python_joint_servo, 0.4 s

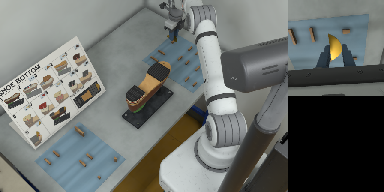R joints 33 65 57 0 57 -40, 658 -387 82, 0 0 -100, 13 -99 0, 26. Torso joints 531. Base. Camera -173 576 1272, 44 -40 -80, -67 -74 1
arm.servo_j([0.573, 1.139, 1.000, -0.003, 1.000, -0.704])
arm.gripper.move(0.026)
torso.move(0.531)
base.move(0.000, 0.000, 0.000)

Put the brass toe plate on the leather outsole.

arm.servo_j([0.527, 0.861, 1.414, -0.003, 0.871, -0.658])
arm.gripper.move(0.020)
